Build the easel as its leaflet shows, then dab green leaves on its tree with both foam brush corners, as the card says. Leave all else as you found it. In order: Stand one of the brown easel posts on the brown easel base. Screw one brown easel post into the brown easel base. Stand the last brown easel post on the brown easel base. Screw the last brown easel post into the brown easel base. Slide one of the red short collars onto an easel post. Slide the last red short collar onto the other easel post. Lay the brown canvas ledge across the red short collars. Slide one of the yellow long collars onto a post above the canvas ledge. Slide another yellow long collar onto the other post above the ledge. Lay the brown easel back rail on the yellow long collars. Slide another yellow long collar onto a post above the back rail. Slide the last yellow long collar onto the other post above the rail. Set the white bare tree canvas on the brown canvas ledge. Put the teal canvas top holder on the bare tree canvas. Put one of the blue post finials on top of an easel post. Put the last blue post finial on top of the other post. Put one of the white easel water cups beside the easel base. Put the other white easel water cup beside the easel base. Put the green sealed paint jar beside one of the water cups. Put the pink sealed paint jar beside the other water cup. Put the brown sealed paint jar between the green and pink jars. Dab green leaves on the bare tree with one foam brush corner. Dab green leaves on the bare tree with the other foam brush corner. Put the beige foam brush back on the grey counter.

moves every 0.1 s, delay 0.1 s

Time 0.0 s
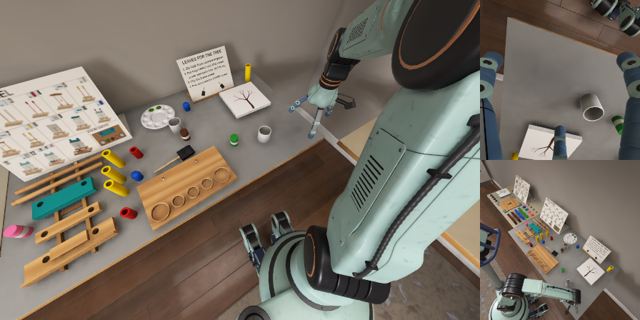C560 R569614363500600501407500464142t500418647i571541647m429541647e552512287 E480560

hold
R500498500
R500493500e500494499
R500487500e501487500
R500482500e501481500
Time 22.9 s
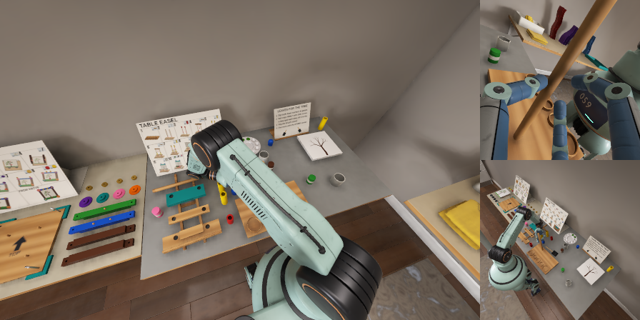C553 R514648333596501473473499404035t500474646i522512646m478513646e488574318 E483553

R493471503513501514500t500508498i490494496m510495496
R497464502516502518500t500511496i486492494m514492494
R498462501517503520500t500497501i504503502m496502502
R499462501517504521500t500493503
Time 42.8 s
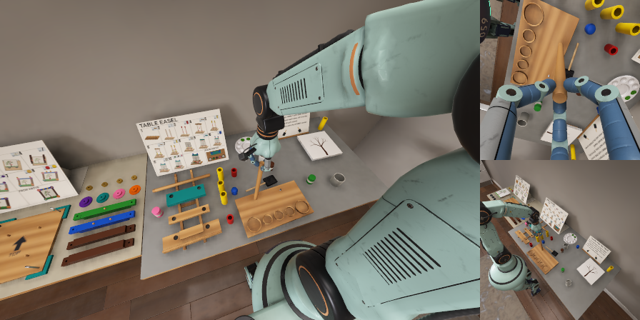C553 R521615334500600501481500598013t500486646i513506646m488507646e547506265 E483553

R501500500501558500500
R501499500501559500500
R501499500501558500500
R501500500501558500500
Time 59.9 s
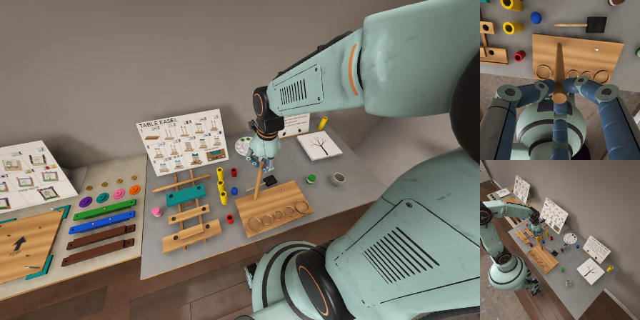C553 R521616334500600500600500492012t500486646i513505645m488508645e547506265 E483553

hold
Rt500508496i490498495m507492495
Rt500503499i497500499m502497499
R501499500t500499500i501500500m499500500
Rt500497500i503501500m497501500
Rt500495500i504503500m496502500
Rt500494500i505505500m494503500
Ri504505501m495502501
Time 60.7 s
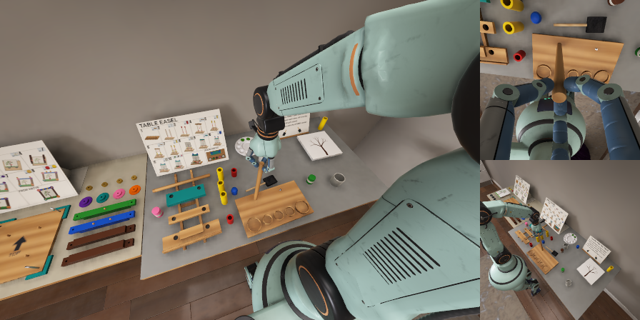C553 R521615334500600500600500492019t500482646i516506645m485509646e547506265 E483553

hold
hold
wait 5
R499501500
hold
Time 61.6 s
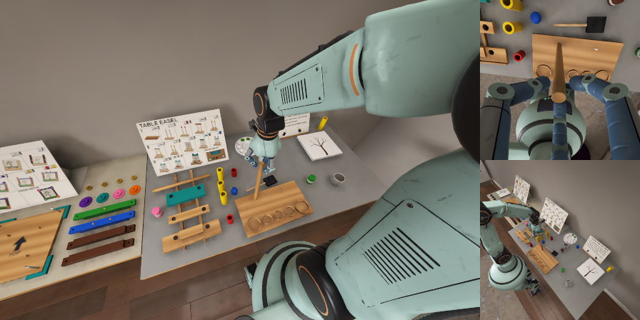C553 R521615334500600500600500492029t500477646i519511646m481511646e547506265 E483553

hold
hold
R500489500t500495500i505503500m495503500
R500478501
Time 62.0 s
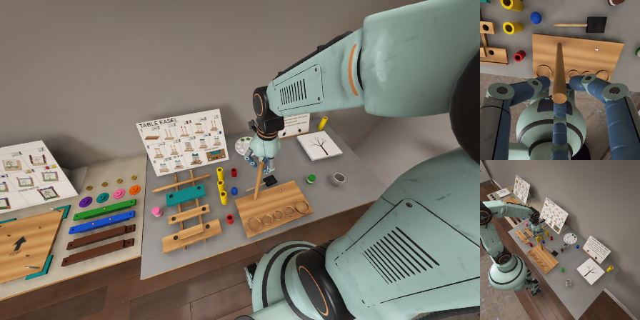C553 R521615334500600500600500492029t500477646i520511646m481511646e547506265 E483553

R501472500
R500472500499498500500
R498480500499493500500
R495489501500487500500
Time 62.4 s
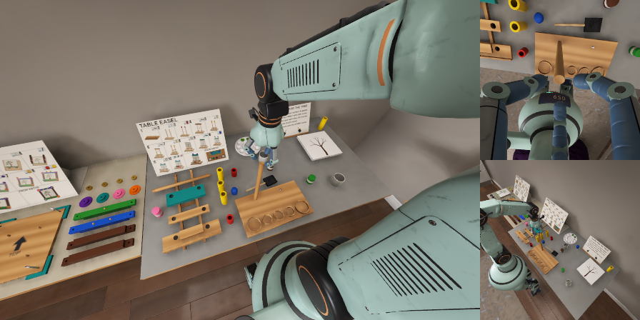C553 R521603334500600500600500495039t500472646i524513646m476514646e548505260 E483553

R489496502500479500500
R483501501499474500500
R480505502499472500500
R478508503500471500500
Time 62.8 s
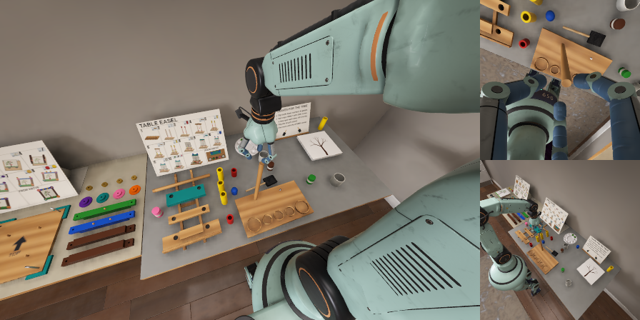C553 R515602334500600500596500528039t500472646i524514646m476514646e548506261 E483553

R478510503500471501500
R479510504500471501500
R480510505500471501500
R480511504499471500500
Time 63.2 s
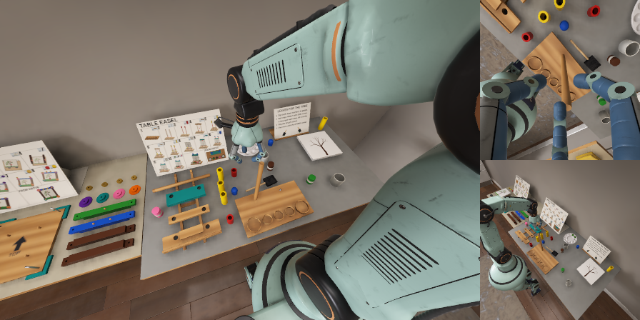C553 R507606335500600500578500563039t500472646i524514646m476514646e545506267 E483553

R480512504500470500500
R480512505500471501500
R481512504499471501500
R482513505500470501500
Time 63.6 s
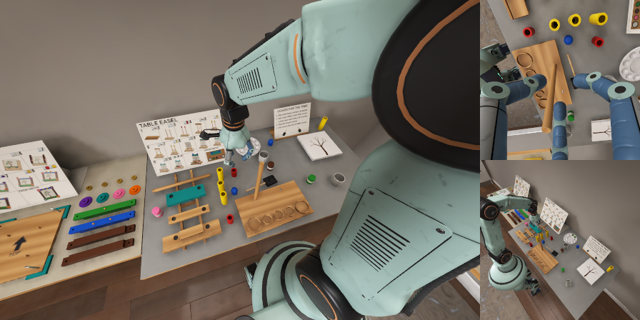C553 R497612338501600500537500593040t500472646i524514646m476514646e540508273 E483553

R482513505500471501500
R482513504500471501500
R482513504500471501500
R482513505500471500500
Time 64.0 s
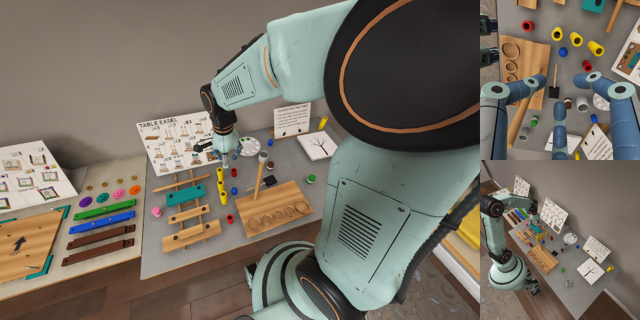C553 R490617339500600500498500600040t500472646i524514646m476514646e534511279 E483553

R483514505500471500500
R483514505500470501500
R483514505500470501500
R484514504500471500500
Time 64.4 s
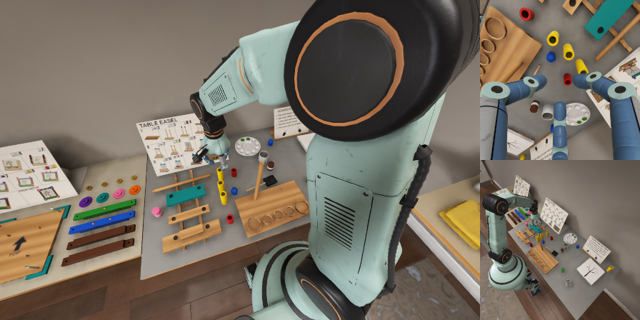C553 R481623342500600500449500586040t500472646i524514646m476514646e528514285 E483553

R483515505500471500500
R483515505500471501500
R482515505500470501500
R483515505500470500500
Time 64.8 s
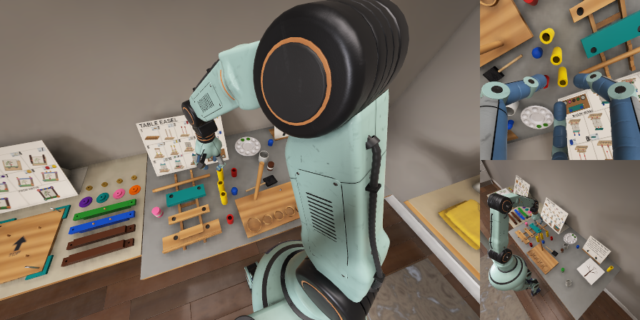C553 R473630344500600500416500555040t500472646i524514646m476514646e522518290 E483553

R483515505500471500500
R482515505500471501500
R482516505500471501500
R482516505500471500500
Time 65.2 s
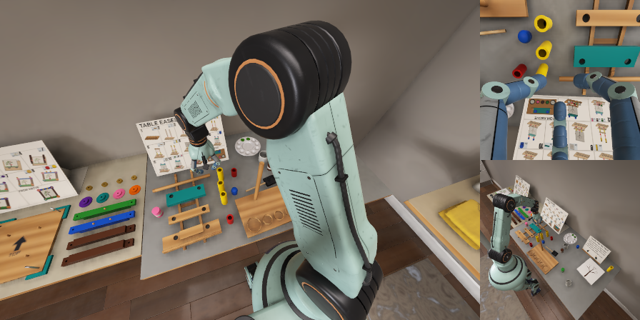C553 R466636346500600500402500518040t500472646i524514646m476514646e515523295 E483553

R481516504500470500500
R481516504500470501500
R481516505500471501500
R481516506500471500500
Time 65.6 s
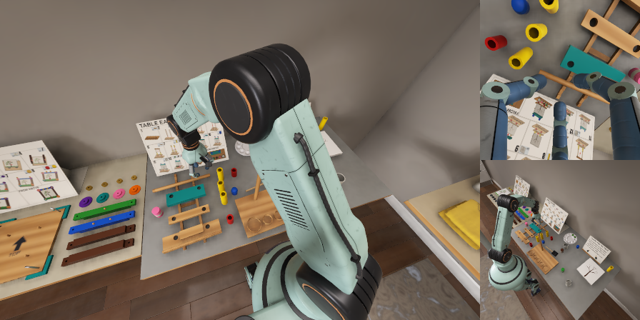C553 R458643348500600500404500473040t500472646i524514646m476514646e508530299 E483553

R480517505500470500500
R480517505500471501500
R480517505500471501500
R480518505500470501500
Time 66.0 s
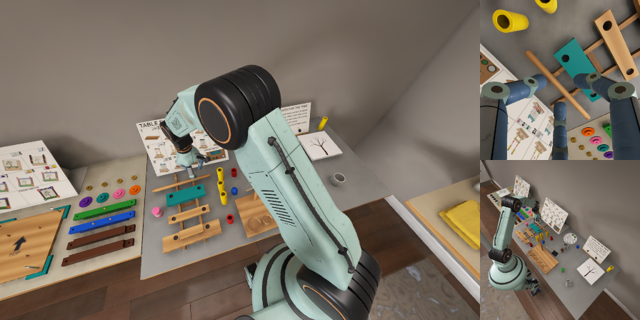C553 R449650350500600500425500434040t500472646i524514646m476514646e501537303 E483553

R479519505500471500500
R479520505500471500500
R479520505500471501500
R479520505500471501500
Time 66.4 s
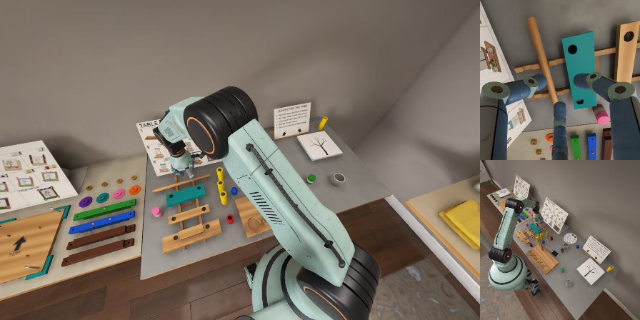C553 R439660352501600499468500405040t500472646i524514646m476514646e494547306 E483553

R479522506500471501500
R479523506501471501500
R482523504501474501500
R486521503500478501500
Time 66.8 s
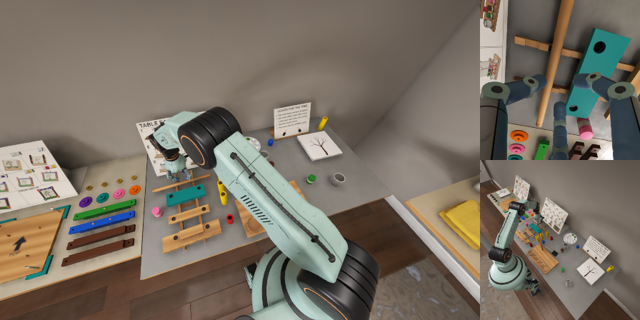C553 R429670355500600500512500401040t500472646i524514646m476514646e487559309 E483553

R492516502500483501500
R496511501500489500500
R499506500500494500500
R500502500
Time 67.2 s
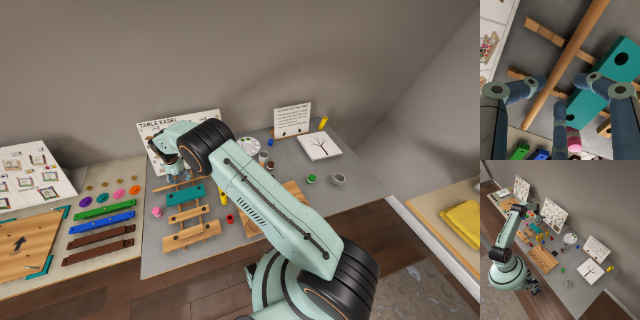C553 R426676355501600499534499406040t500472646i524514646m476514646e484567310 E483553

hold
hold
R500506500501501500500
R499513501
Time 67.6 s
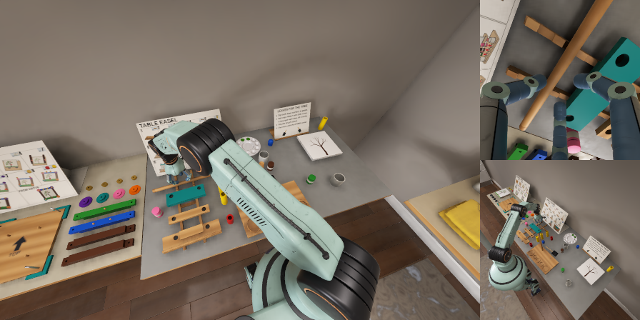C553 R426676355500600500535500406040t500472646i524514646m476514646e484568310 E483553

R499519501
R500521500
R500518500
R500513500
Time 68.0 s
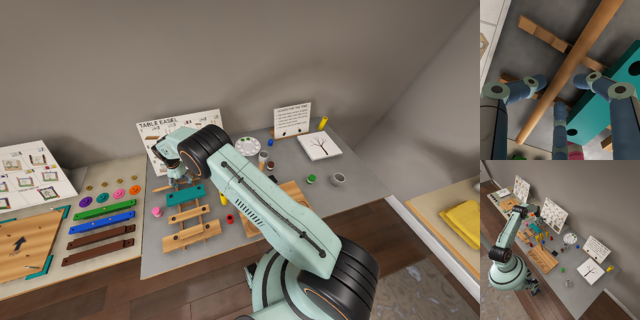C553 R426685356500600500534500406040t500472646i524514646m476514646e482573311 E483553

R500507500
hold
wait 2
Rt500504500i496498500m504498500
hold
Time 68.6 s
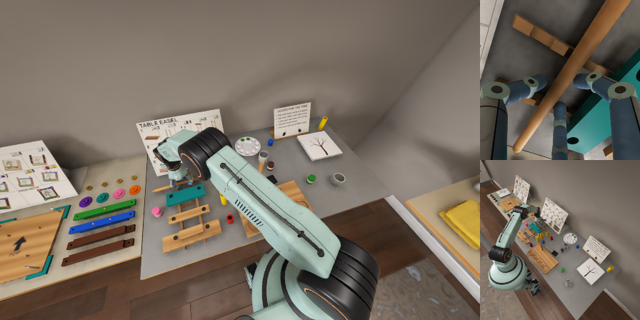C553 R426687356500600500534500406040t500472646i524514646m476514646e482575312 E483553

Rt500504500m504498500
Rt500504500i496498500m504498500
Rt500504500i496498500m504498500
Rt500504500m504498500
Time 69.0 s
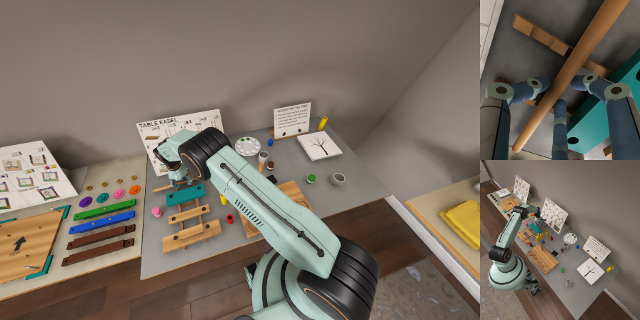C553 R426687356500600500534500406030t500477646i520512646m480512646e482575312 E483553

Rt500504500i496498500m504497500
Rt500499500i496497500m504497500
Ri496497500m505497500
Ri496497500m505496500
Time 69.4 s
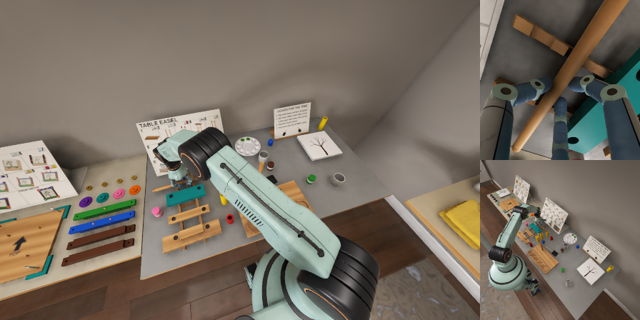C553 R426687356500600500534500406024t500479647i517510647m484510647e482575312 E483553

Ri495497500m505496500
Ri495497500m506496499
Ri495496500m506495499
Ri495496499m506495499
